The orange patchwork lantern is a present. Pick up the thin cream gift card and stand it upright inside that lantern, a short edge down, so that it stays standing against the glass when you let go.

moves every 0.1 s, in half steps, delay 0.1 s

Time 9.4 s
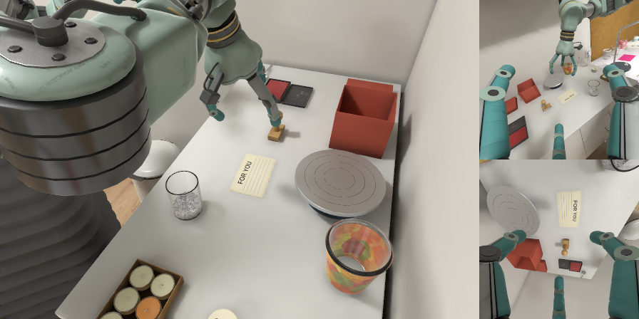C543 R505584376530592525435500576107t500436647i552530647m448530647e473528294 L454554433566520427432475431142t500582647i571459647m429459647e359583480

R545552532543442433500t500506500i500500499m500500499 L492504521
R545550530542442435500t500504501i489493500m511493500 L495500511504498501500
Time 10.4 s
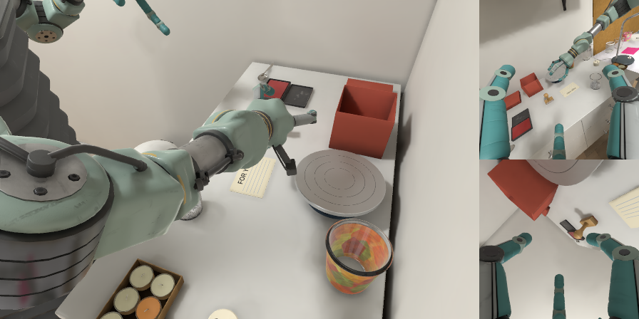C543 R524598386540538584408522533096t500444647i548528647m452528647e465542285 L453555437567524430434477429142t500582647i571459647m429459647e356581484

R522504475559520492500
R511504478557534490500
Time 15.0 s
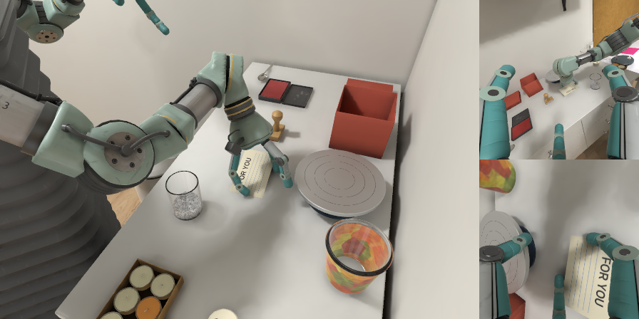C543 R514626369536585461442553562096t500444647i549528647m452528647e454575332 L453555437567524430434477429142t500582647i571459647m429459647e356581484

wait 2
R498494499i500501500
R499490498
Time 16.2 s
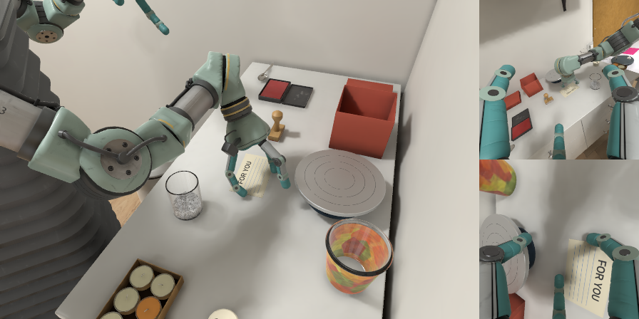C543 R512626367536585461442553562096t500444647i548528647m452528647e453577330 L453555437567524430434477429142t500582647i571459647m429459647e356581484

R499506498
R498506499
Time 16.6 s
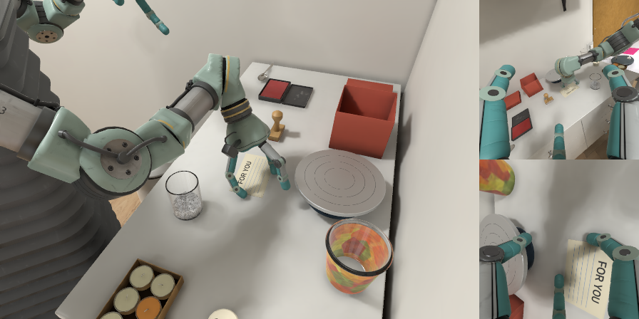C543 R512627367537585461442553562096t500444647i549528646m452528647e453577330 L453555437567524430434477429142t500582647i571459647m429459647e356581484

R499496498
Ri500501500
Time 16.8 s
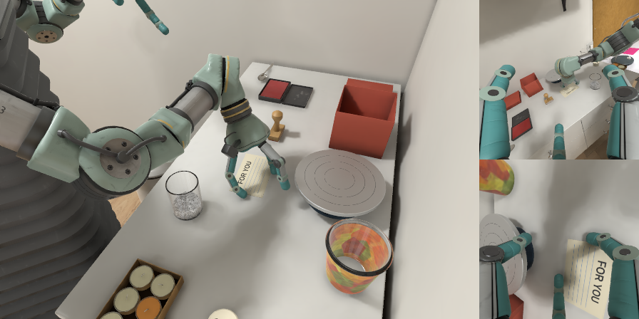C543 R512627367536585461442553562095t500444647i548527646m452527647e453577330 L453555437567524430434477429142t500582647i571459647m429459647e356581484

hold
Rm499501500
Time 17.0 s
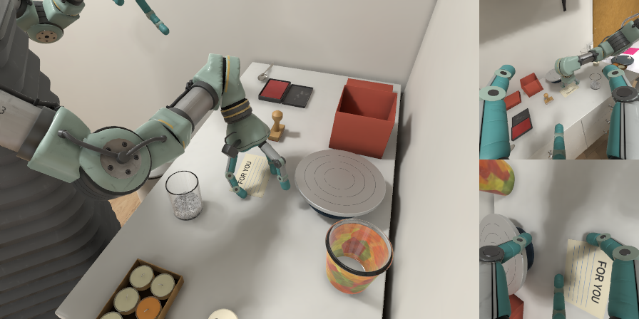C543 R512627367536585461442553562095t500444647i549528646m452528647e453577330 L453555437567524430434477429142t500582647i571459647m429459647e356581484

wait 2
R496498501
R493500502
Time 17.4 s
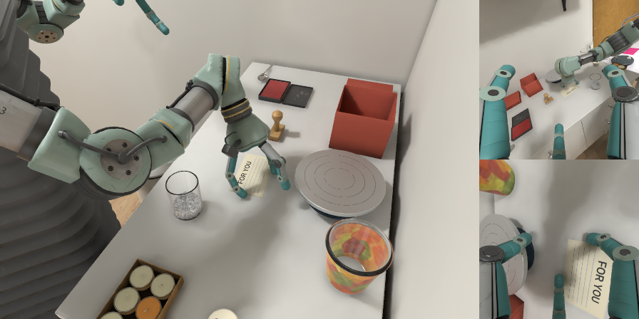C543 R512627367536585461442553562096t500444647i549528646m452528647e453577330 L453555437567524430434477429142t500582647i571459647m429459647e356581484

R491502510
R488502519501496498500
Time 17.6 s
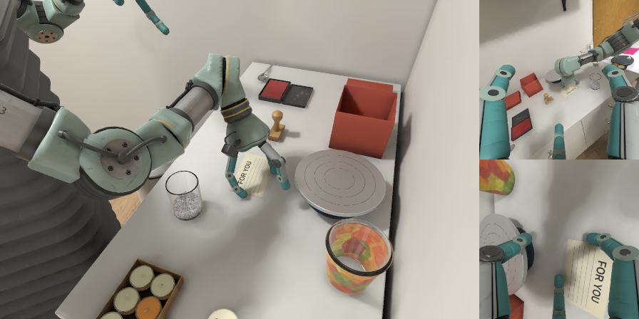C543 R512627368536585461442553562096t500444647i549528646m451528647e453577330 L453555437567524430434477429142t500582647i571459647m429459647e356581484

R490500535502488499500
R491500552502480499500
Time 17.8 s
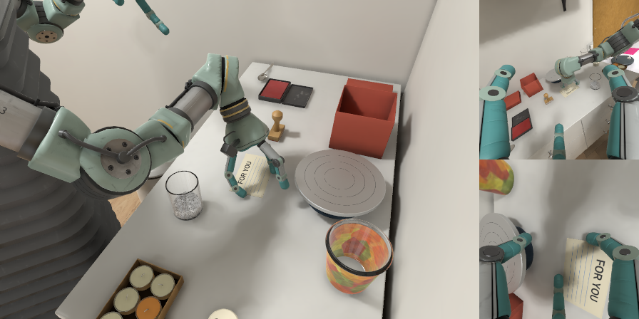C543 R511627369537585462442553561095t500444647i549527646m452527647e453577331 L453555437567524430434477429142t500582647i571459647m429459647e356581484

R493500567502470501500
R493500579500464500500i499503500m500502500
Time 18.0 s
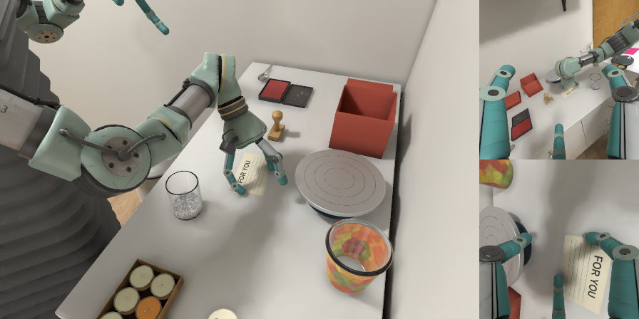C543 R511627373539585464439553559095t500444647i549526646m452527647e453576333 L453555437567524430434477429142t500582647i571459647m429459647e356581484

R488500588500458500500m499503500
R485500594500454500500m499503500
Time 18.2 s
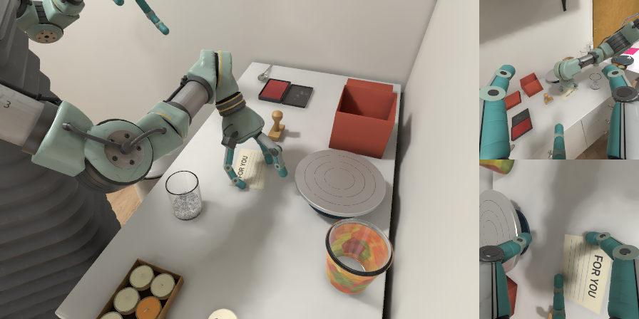C543 R511627377541585467435553554095t500444647i549526646m452527646e453576334 L453555437567524430434477429142t500582647i571459647m429459647e356581484

R479500592500454500500i499504501
R473500592502452501500
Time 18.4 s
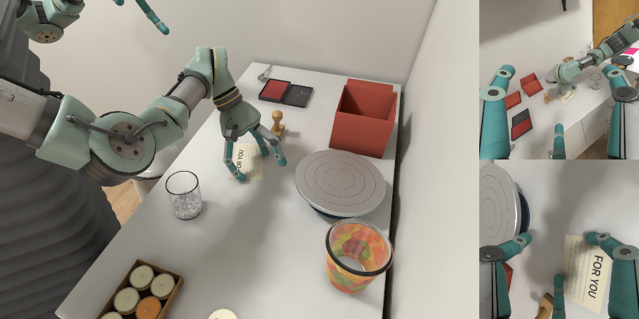C543 R510627384545585471429553547095t500444647i549526646m452527646e454575337 L453555437567524430434477429142t500582647i571459647m429459647e356581484

R465502590502452501500i498504501
R458502586502452501500m498503500
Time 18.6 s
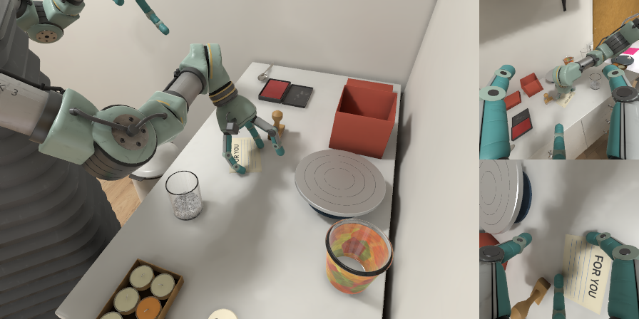C543 R509627391548585477424553538095t500444647i550527647m452527646e454574340 L453555437567524430434477429142t500582647i571459647m429459647e356581484

R448502578502450501500i497504500m498503500
R439502572502448501500i497505500
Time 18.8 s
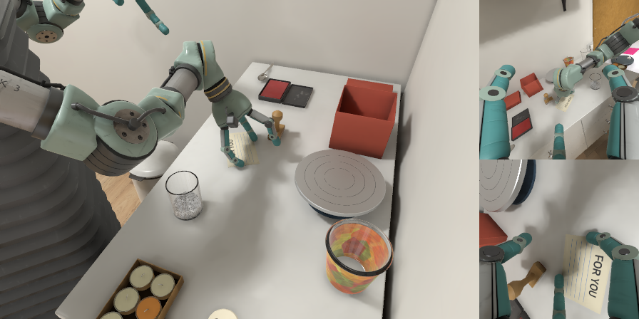C543 R506627400551585484419553526096t500444647i549527647m452528646e453574342 L453555437567524430434477429142t500582647i571459647m429459647e356581484

R431500563502448499500
R427502556502448499500
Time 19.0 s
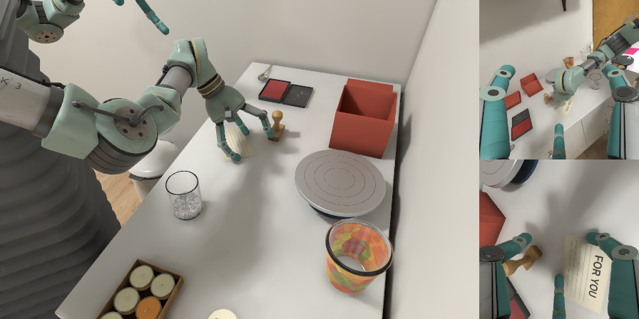C543 R503627404552585489417553518096t500444647i549527647m452528646e453574342 L453555437567524430434477429142t500582647i571459647m429459647e356581484

R426502547502448501500
R425502540502450501500
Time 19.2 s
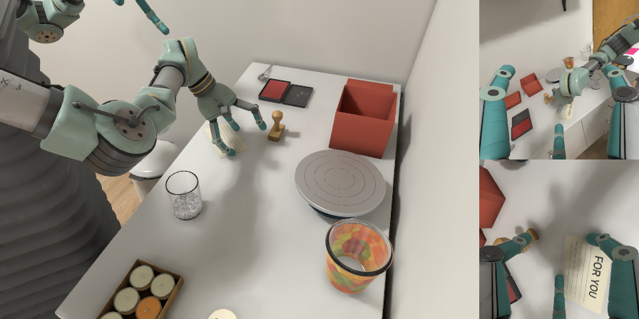C543 R497627410553585499415553504096t500444647i548528647m451529647e453575341 L453555437567524430434477429142t500582647i571459647m429459647e356581484

R430502533502456501500i499505500
R438502525500462500500
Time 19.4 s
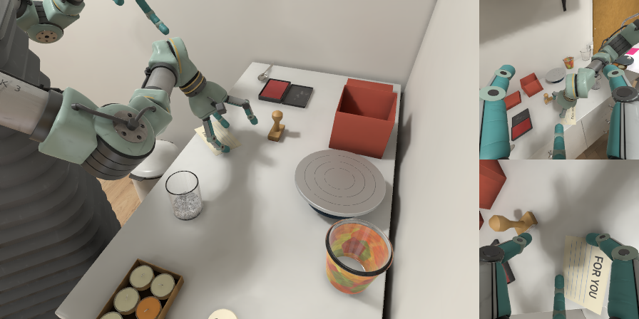C543 R493627413553585504415553495096t500444647i548527647m451529647e452576341 L453555437567524430434477429142t500582647i571459647m429459647e356581484

R451502519500472500500
R466500511500480500500m500501501
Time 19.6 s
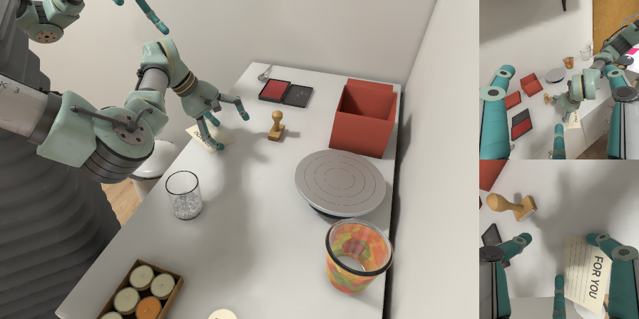C543 R487627416552585510417553484096t500444647i548528647m451529647e452576339 L453555437567524430434477429142t500582647i571459647m429459647e356581484

R478502504502488501500
hold
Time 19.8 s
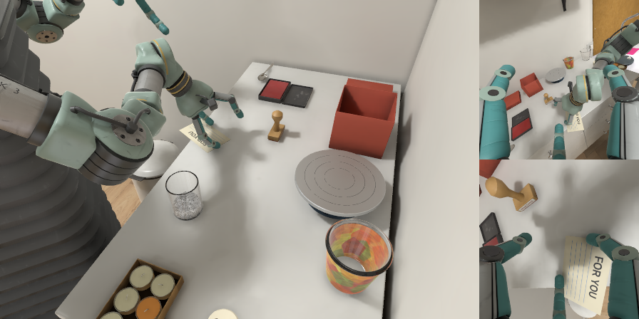C543 R485627417552585512418553481096t500444647i548528647m451529647e452576339 L453555437567524430434477429142t500582647i571459647m429459647e356581484

Rm500501500
Ri500504500
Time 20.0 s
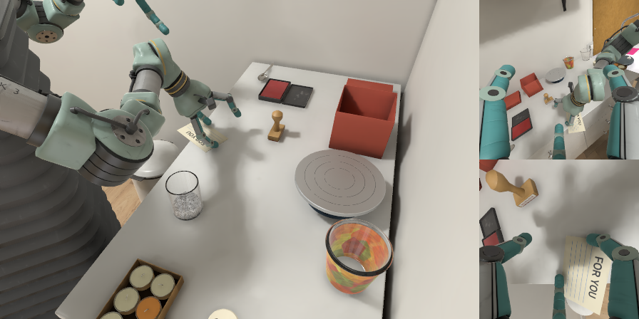C543 R484626417552585514418553479096t500444647i548529647m451528647e452576339 L453555437567524430434477429142t500582647i571459647m429459647e356581484

R497502497
Rm499501499
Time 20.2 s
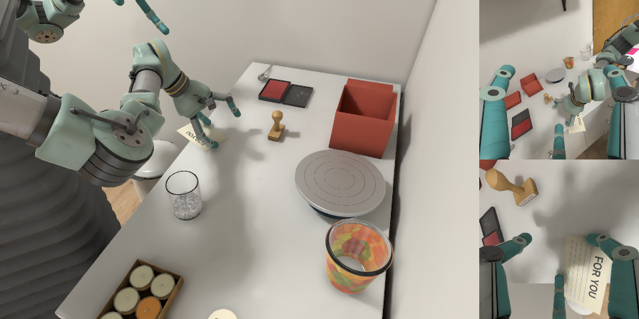C543 R484626417551585514418553479096t500444647i548528647m452528647e452576339 L453555437567524430434477429142t500582647i571459647m429459647e356581484

R499496498500500500500t500504500i497500500m502499500
R501490498t500511500i490495500m509494500
R496480501498498499500t500511500i490494500m510494500
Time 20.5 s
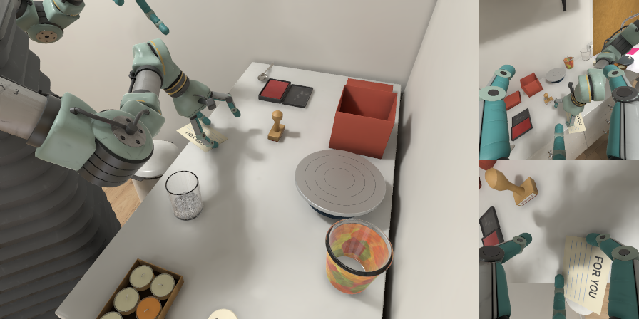C543 R484627417551585514418553478093t500446647i547528647m452528647e452576339 L453555437567524430434477429142t500582647i571459647m429459647e356581484

R473470515489486488500t500509500i490493500m510494500
R438464532474470474500t500512500i490493500m510494500
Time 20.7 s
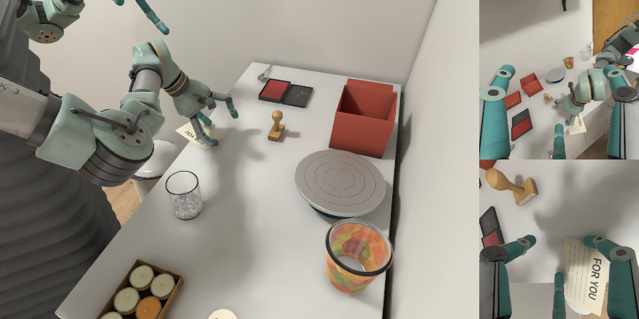C543 R484626417551585514418553478080t500453647i541525647m458524647e452576339 L453555437567524430434477429142t500582647i571459647m429459647e356581484

R401470552461454461500t500512500i490494500m511494500
R376480565452446452500t500513500i489494500m511494500
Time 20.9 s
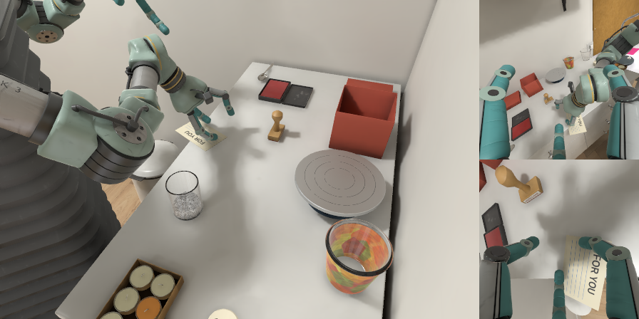C543 R480623420555582513424556468064t500460647i534520647m465521647e450577344 L453555437567524430434477429142t500582647i571459647m429459647e356581484

R364492572446442449500t500512500i489494500m511493500
R364506572444442448500t500505498i495497498m506497498
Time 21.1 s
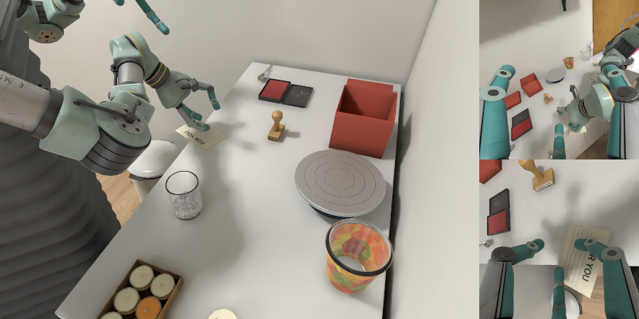C543 R471622425563577511436560451049t500468647i528516647m471517647e445579352 L453555437567524430434477429142t500582647i571459647m429459647e356581484

R384528561443444447500t500515495i483490493m517490493
R411548547444448448500t500503499i497498499m503498499
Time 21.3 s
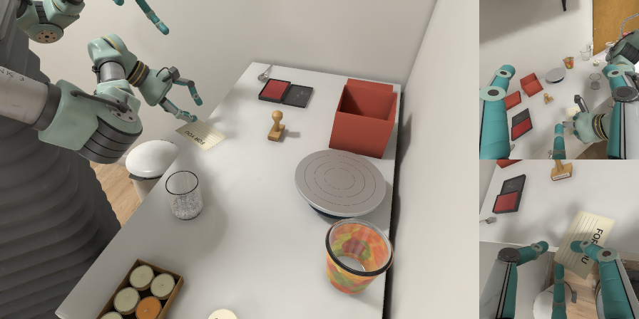C543 R461622431571569510453558434038t500473646i524514646m476514646e439580360 L453555437567524430434477429142t500582647i571459647m429459647e356581484

R450558521451458448500t500512496i486492494m514492494
R487556496462470451500t500495502i505503503m495503503
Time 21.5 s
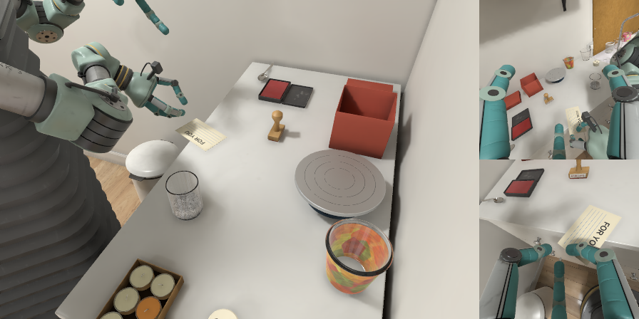C543 R454626435579561511471552420025t500479644i517510644m482510644e434580366 L453555437567524430434477429142t500582647i571459647m429459647e357581484

R518542476478482454500t500495502i505503503
R534526462492492456500t500493503
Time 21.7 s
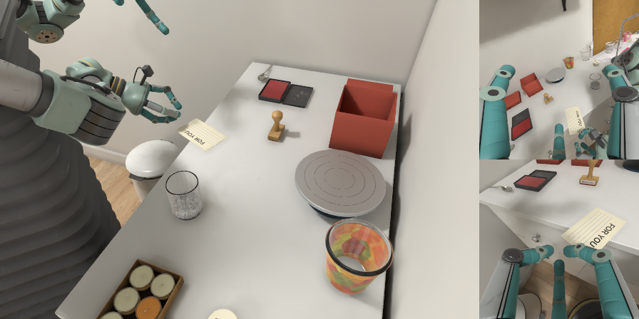C543 R453630435585551511484547413022t500480644i516509644m484509644e432581367 L453555437567524430434477429142t500582647i571459647m429459647e357581484

R542514456500496456500
R542508456504498457500
